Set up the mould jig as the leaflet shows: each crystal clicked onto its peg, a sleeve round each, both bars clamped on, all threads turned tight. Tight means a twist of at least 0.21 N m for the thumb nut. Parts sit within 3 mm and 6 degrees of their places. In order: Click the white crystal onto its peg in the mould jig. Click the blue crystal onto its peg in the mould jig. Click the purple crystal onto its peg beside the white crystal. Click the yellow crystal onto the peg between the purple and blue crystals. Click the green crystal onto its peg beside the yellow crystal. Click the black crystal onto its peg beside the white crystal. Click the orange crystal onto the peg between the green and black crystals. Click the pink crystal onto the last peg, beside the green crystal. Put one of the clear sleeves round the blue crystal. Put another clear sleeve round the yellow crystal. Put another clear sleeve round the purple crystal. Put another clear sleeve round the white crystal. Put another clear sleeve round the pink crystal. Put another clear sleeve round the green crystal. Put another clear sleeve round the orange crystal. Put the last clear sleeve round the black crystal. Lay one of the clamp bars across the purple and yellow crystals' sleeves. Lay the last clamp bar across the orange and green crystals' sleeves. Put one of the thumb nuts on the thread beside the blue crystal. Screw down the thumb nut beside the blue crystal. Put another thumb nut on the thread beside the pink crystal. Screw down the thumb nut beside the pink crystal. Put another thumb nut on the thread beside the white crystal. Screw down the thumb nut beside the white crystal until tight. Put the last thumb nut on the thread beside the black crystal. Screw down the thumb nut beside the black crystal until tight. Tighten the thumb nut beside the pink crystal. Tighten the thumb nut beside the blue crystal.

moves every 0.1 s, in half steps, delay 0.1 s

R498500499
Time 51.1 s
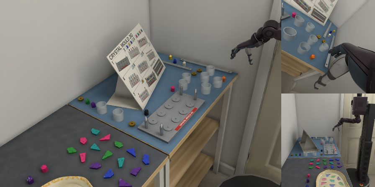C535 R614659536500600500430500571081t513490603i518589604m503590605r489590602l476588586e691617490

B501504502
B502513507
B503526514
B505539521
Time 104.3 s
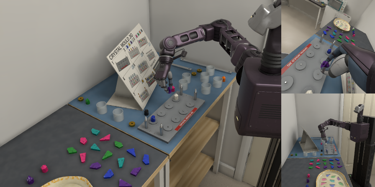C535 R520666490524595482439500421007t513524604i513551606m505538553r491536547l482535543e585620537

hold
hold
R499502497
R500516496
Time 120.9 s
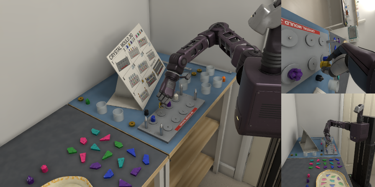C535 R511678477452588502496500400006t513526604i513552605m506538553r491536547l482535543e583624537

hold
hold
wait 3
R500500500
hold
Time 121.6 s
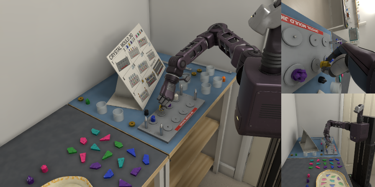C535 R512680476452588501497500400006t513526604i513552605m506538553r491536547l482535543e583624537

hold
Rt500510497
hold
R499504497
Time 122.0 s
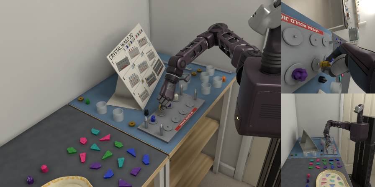C535 R511680477452588501497500400006t513527604i513552605m506538553r491536547l482535543e583624537

R498514495
R498520495
R499518497
R500512500
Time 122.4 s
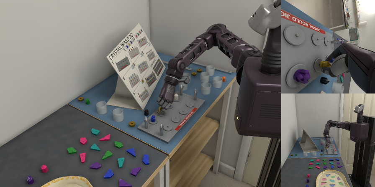C535 R511683476452588501497500400006t512527604i513552605m506538553r491536547l482535543e581625537

R501506498
hold
hold
hold
R501504498t501515495i502486495
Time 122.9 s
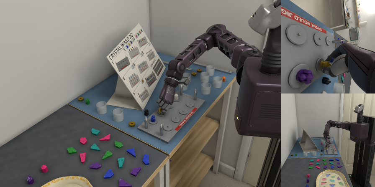C535 R511684476452588501497500400006t512527604i513552605m506538553r491536547l482535543e581625537

R501510498t502519493i503482493
R501512498
R501514498t503520493i504481492
R501518498
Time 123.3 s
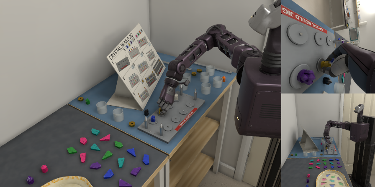C535 R511685476451587501497500400005t511527604i513551605m506538553r491536547l482535543e581626537

R501520498
R500514500
R499504502i495487495
R497498501
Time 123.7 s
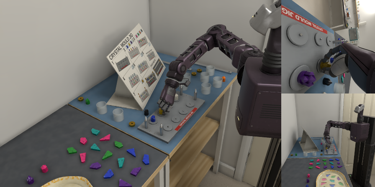C535 R511685476451587501497499400004t510526604i522546603m506538553r491536547l482535543e581626537

R497494501
R495492498t506519493i497485493
hold
R495494498
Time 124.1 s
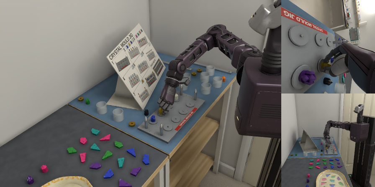C535 R512685476452588501497500400004t510527604i518549605m506538553r491536547l482535543e582626537

hold
Rt504518493i499483492
hold
R499500497500500500500
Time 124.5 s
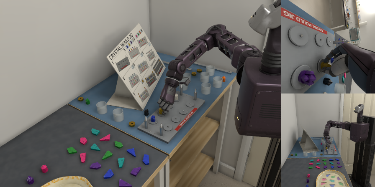C535 R512685476452588501498500400004t510527604i518549605m506538553r491536547l482535543e581626537

Rt502518493
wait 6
Rt501518494
R498498499t500509498i498492497
R496494498t500499500i500501500
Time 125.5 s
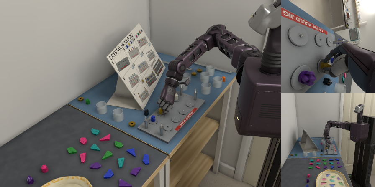C535 R512685476453588501498499400004t510526604i518548604m506538553r491536547l482535543e581626537

R494492499501500503500t501498500i501502500
Rt500496499i501504500
Rt500496500i501503500
Rt500496500i500502500
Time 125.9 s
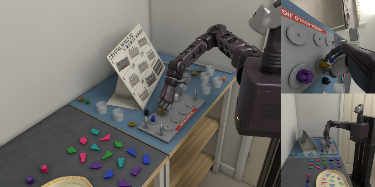C535 R511684476452588501498500400010t510523604i519553605m506538553r491536547l482535543e581626537

hold
hold
Rt501500500i497501500m500499504r500499503l500500502
Rt502500500i497502500m500500505l500498504
R501484498i495503500m500500506r501498504l500499503
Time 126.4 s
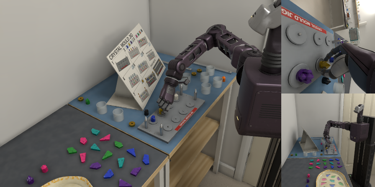C535 R511684476452588501498500400013t510520604i518554605m506537554r491535549l482535544e581626537

R501462498t502499500i497504500m500500505r500499505l501498504
R501444498t501498500i497505500m500500504
R502436496m500499503
R500438496r500500502l500500501
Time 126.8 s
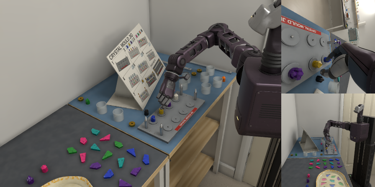C535 R511675477452588501498500400017t512519604i514559605m506537561r491534554l482533548e583624537

R499450497l500500501
R498468499l500500501
R501486498
hold
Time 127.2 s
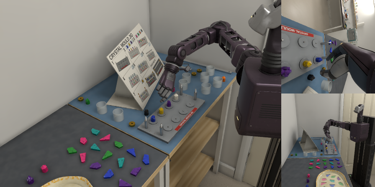C535 R511666476452588501498500400018t512518604i513561605m506536562r492533555l482533550e584622537

hold
hold
B502503506
B506509520
B511517537
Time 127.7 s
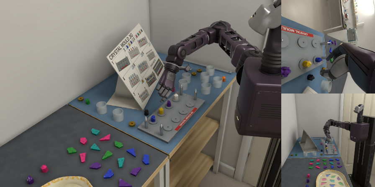C535 R511666476452587500498500400018t512518604i513561605m506536562r492533555l482533550e583622537

B514525552
R494500495 B517530561
B517530562
B516526556
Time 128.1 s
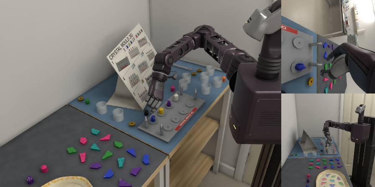C535 R496666454452588494512500401018t512518604i513561605m506536562r492533555l482533550e560621524

B512520542
B507511524
B503505513
B506506518
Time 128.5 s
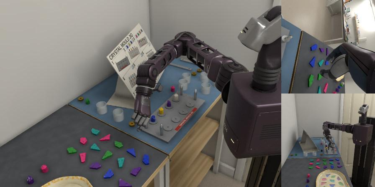C535 R485666432453588488525500403018t512518604i513561605m506536562r492533555l482533550e540622511

B513513535
B520519551
B524523561
B524524562
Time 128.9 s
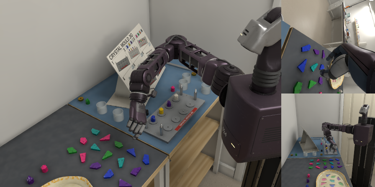C535 R479666418454587483534499406018t512518604i513561605m506536562r492533555l482533550e525621500

B522523558
B517517545
B511510529
hold
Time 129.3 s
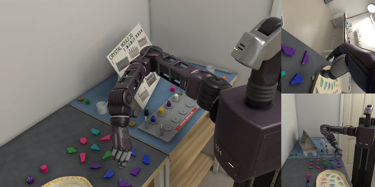C535 R469666388458588476549500413018t512518604i513561605m506536562r492533555l482533550e502622478

hold
hold
hold
hold
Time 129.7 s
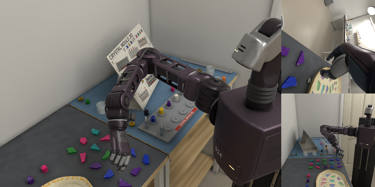C535 R469666386458587475550500414018t512518604i513561605m506536562r492533555l482533550e499622475

hold
hold
R482500511501516498500
R462500527502530496500
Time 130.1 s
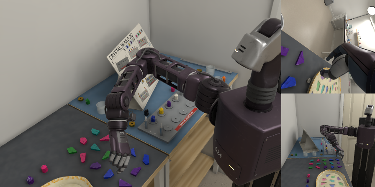C535 R469666385458588475550500414018t512518604i513561605m506536562r492533555l482533550e499622475

R452498533502538495500
R449498534502538495500
R449498534502540495500
R451498535502540495500
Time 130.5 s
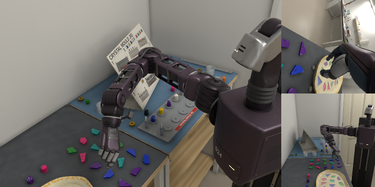C535 R459666392457589487528499404018t512518604i513561605m506536562r492533555l482533550e501622477

R452498533502538495500
R452500533500538496500
R451500535500540496500
R452498538500540496500
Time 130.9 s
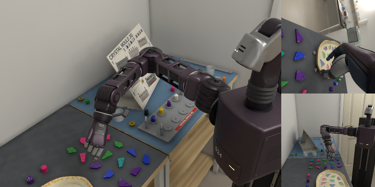C535 R449666400459591499500499400018t512518604i513561605m506536562r492533555l482533550e502622477

R453498540501538494500
R456498539500538496500
R455498541500540496500
R457498542500538496500
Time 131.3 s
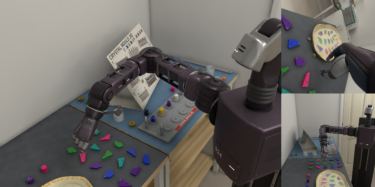C535 R439666409465593510472500404018t512518604i513561605m506536562r492533555l482533550e502622477

R458500545498538495500
R460500545498538495500
R461498548497540497500e499494497
R463498547497540497500e500494500
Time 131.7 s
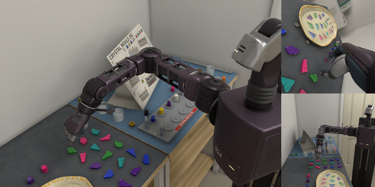C535 R430666419473595517447500415018t512518604i513561605m506536562r492533555l482533550e501622477

R466498551497540497500e500498500
R470500552497538497500e500500500
R471498555497538497500e500500500
R475498557497540497500e500500500
